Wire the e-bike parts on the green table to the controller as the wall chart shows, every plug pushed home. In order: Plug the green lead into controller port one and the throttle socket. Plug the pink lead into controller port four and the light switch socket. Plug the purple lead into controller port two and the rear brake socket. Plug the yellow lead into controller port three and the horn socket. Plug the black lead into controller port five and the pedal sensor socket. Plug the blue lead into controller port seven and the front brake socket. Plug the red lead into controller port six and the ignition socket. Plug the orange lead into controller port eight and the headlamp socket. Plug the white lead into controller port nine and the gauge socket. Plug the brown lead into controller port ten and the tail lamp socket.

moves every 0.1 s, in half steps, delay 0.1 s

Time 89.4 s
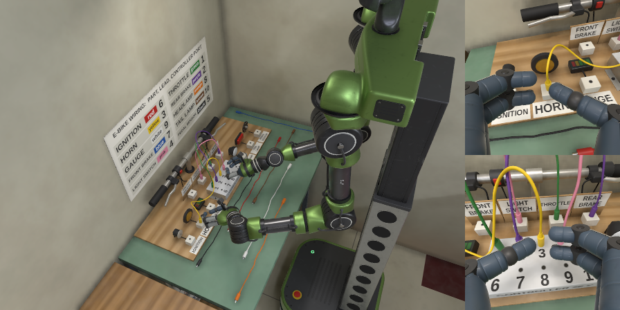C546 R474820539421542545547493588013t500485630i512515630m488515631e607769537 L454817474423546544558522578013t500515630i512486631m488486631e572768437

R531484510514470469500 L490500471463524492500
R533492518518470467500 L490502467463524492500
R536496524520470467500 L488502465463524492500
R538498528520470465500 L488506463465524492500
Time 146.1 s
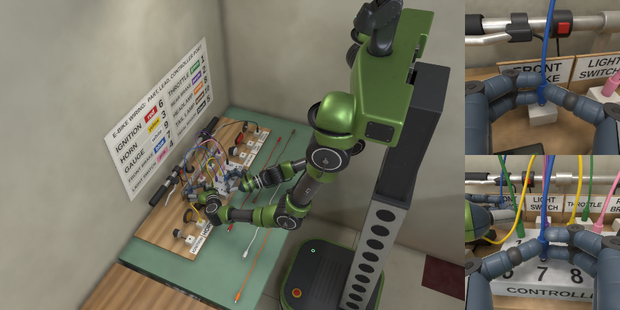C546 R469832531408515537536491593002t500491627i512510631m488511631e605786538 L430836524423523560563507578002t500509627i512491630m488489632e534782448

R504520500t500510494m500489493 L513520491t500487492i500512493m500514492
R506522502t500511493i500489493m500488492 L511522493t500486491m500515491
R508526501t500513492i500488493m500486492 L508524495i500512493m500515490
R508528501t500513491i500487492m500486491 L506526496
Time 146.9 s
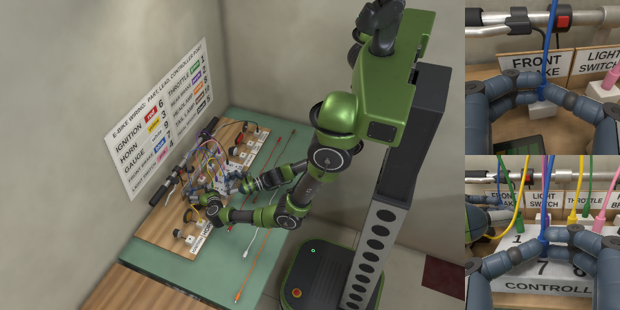C546 R469835531408513537536492593002t500491627i512510631m488512632e602786538 L431837523423522560563507578002t500509627i512491630m488489632e533782448

hold
hold
hold
R504510500t500512493i500488493m500487492 L504510498t500488492i500511493m500514491
R502502500t500505497i500494496m500493495 L502500500t500495497i500505497m500507495
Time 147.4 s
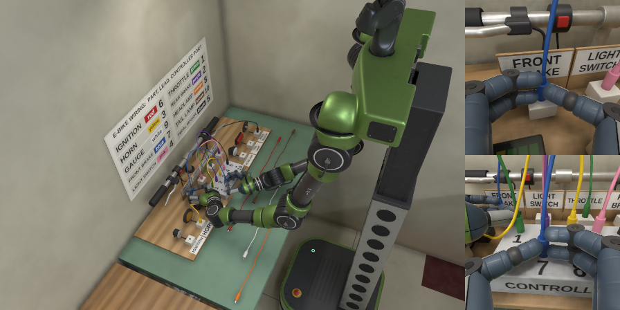C546 R469835531408513537536492593002t500491627i512510631m488512632e602786538 L431837523423522560563507578002t500509627i512491630m488489632e533782448

R502500500t500496501i500501499m500500498 L502498498t500503501i500497499m500500498
R506496498t500493503i500504500m500503499 L508496495t500506502i500495500m500497498
R521480492498500498500t500492503m500503499 L528482480t500507503i500494501m500496499
R535462487498500496500t500494503i500503500 L549466464i500495501
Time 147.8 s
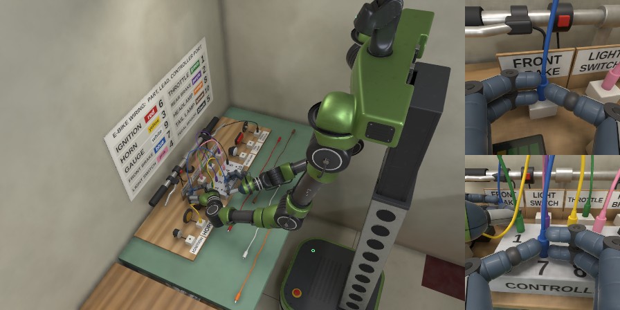C546 R469835531408515537536491593006t500489627i512512631m488513631e603786538 L431837523423524560563507578005t500511628i512489630m488489630e535783448

R535456485498500494500t500498501 L555460460500498498500t500502501i500498501
R529462490498502494500 L545466466498496498500m500500501
R520470494497502492500t500501500i500499500 L532474477498496496500i500501500
R512474499495502492500i500499500 L525480482498496496500m500501500
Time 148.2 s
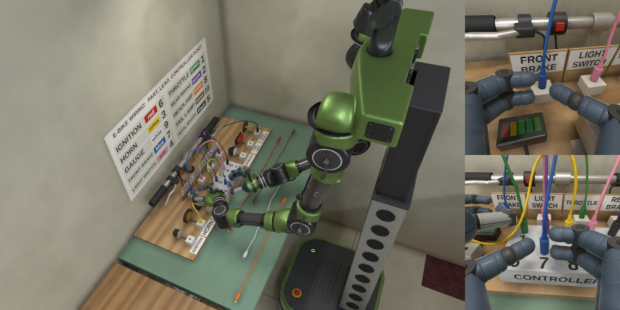C546 R474830529409518537536491593014t500484630i512515631m488515631e610786539 L438833518423525559562506578014t500516630i512485631m488485630e546785443

R510474497495502492500m500499500 L523482484498496496500
R512474497495502492500 L525482482498496496500
R517472493495502490500 L528478480498496494500
R521470492495504488500 L532474475496496494500
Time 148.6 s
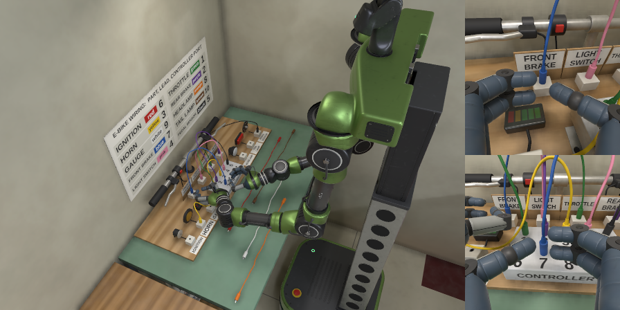C546 R476825528410523537536492593012t500484630i512514631m488514631e614786540 L443829514423528557560506580013t500516630i512486631m488486631e553786441

R523470492495504486500 L536470475495494492500
R523468492493506487500 L536470473495494492500
R522474494495506486500 L544464468493492489500
L553456460491488483500
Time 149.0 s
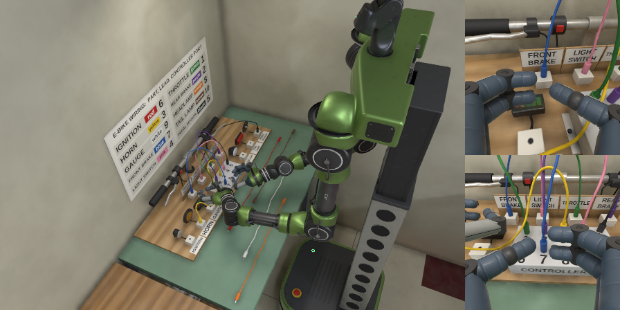C546 R479820527413531538537492593012t500484630i512514631m488514630e617785541 L448825510422533554558506581013t500516630i512486631m488486631e560786438

L553454462491486483500
L536468473
hold
hold
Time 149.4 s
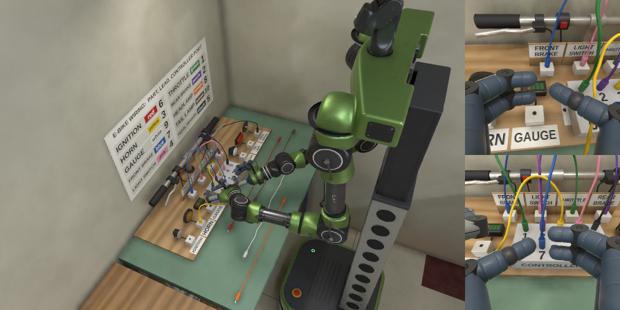C546 R481819526415535539539492592012t500484630i512514631m488514630e618785541 L456819504422542547553505584013t500516630i512486631m488486631e570785434

hold
hold
hold
R502494500 L504494500
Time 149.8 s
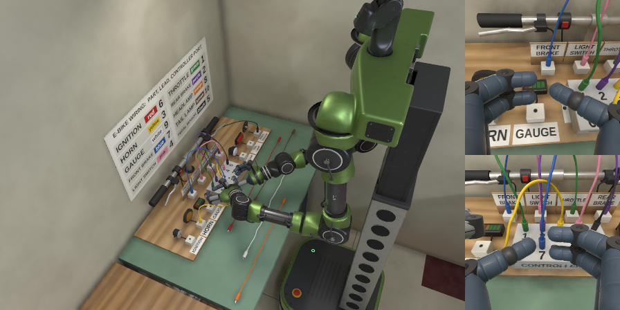C546 R481819526415535539539492592012t500484630i512514631m488514630e618785541 L456818504422543546553505585013t500516630i512486631m488486631e571785434

R502482500e500484500 L504482500e500484500
R502466500e500466500 L502466500e500466500
R502448500e502450500 L502448500e500450500
R502436500e502444500 L502436500e500446500
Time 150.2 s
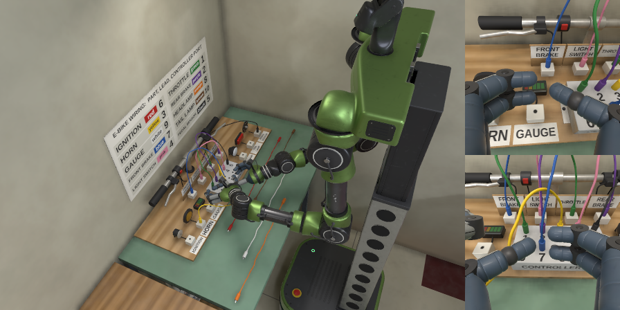C546 R481816526415535539539492592012t500484630i512514631m488514630e618783541 L456816504422542546553505585013t500516630i512486631m488486631e571783434

R502434500e502444500 L502434500e500444500
R502436500e502444500 L502436500e500444500
R504446500e500444500 L502446500e500444500
R502460500e500448500 L502460500e498448500
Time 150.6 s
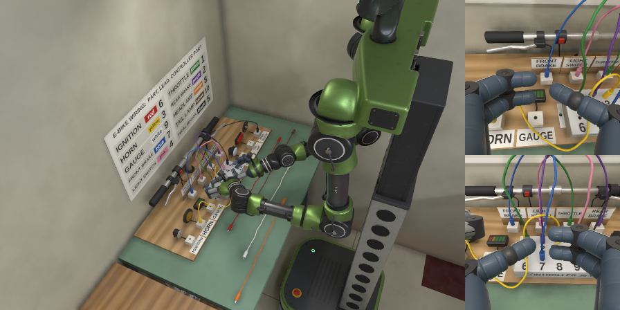C546 R481807526415535539539492592012t500484630i512514631m488514630e618774541 L456807504422542546553505585013t500516630i512486631m488486631e571774434

hold
hold
hold
hold
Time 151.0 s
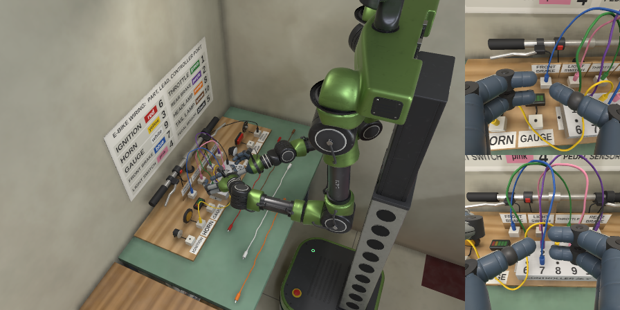C546 R481801526415535539539492592012t500484630i512514631m488514630e618767541 L456801504422543546553505585013t500516630i512486631m488486631e571767434

R513498511505490490500 L509496493488510499500
R524500524512482477500 L517498487474518498500
R537502539518474469500 L523502480464524497500
R544504551519472464500 L524508478462526497500
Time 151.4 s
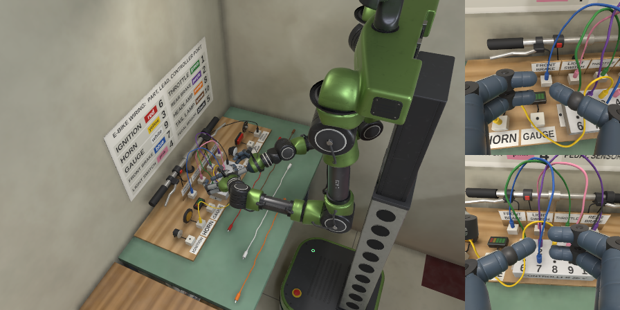C546 R482802528415538537535488593012t500484630i512514631m488514630e620767541 L457801503424545547557509582013t500516630i512486631m488486631e571767434

R549510564521470464500 L524512476460528497500
R552514574521472464500 L522514474460528497500
R559518584521472464500 L522518474459528495500
R561522591519472462500 L520522472459528495500
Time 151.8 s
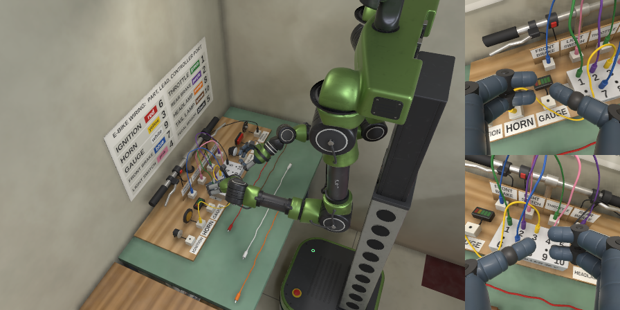C546 R490803538419551528515472595012t500484630i512514631m488514630e624767538 L461803499432557547569525568013t500516630i512486631m488486631e569768435

R564524599519472462500 L520524472459528495500
R566528605521472462500 L520528472460528497500
R569532611521474462500 L520530472460528497500
R569534615523474462500 L520534472459528495500
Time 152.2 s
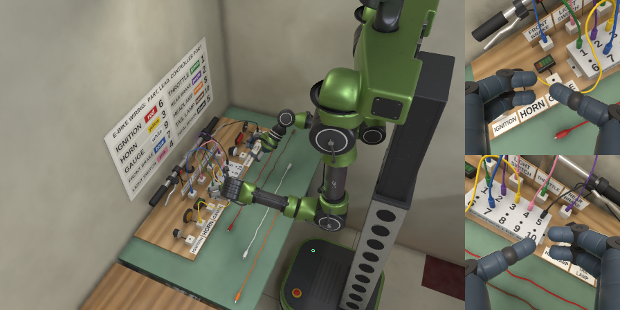C546 R499807551425563522495462592012t500484630i512514631m488514630e623767533 L464807495440567544578536552013t500516630i512486631m488486631e566768436

R569538617521474462500 L518536473459528495500
R569538617523474462500 L518538473460528497500
R569542615521474460500 L518540473460528497500
R569544613523474460500 L518542473460528497500
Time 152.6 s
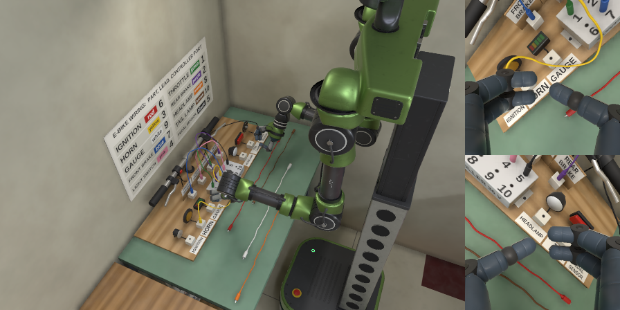C546 R511814572437576518469454583012t500484630i512514631m488514630e615768533 L467814490448578535586545526013t500516630i512486631m488486631e562768437

R567544611523474460500 L516542475460528497500
R565546607523474460500 L516544477459528495500
R560548600523474460500 L514546479459528495500
R555548592523474460500 L514548479459528495500
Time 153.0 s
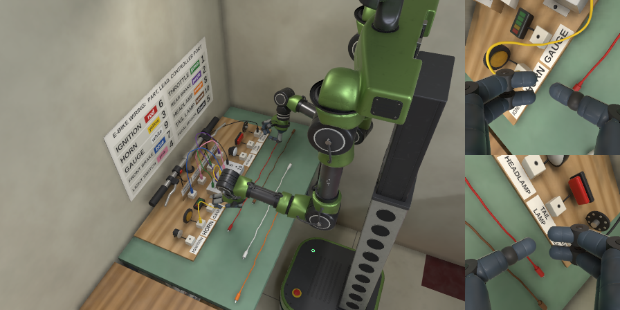C546 R523821590451585519447454571012t500484630i512514631m488514630e607768537 L470821486454586524588547501013t500516630i512486631m488486631e559768438

R551548582523472462500 L513548481460528497500
R546548575523472462500 L515548481462528497500
R541550563523472462500 L515548485462528497500
R534550551523472462500 L513546487460528497500
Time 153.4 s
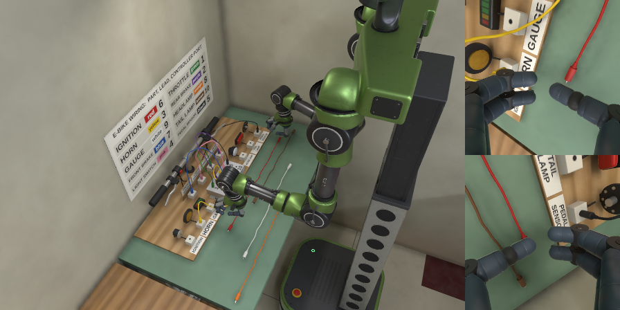C546 R532830604467592522427460555012t500484630i512514631m488514630e601768543 L472830482459591511588542476013t500516630i512486631m488486631e556768440

R527548536525472462500 L511546489460528497500
R520544523523474464500 L511544491462526497500
R513530511516482475500 L508532495474518498500
R506516504509490485500 L506516498486510499500
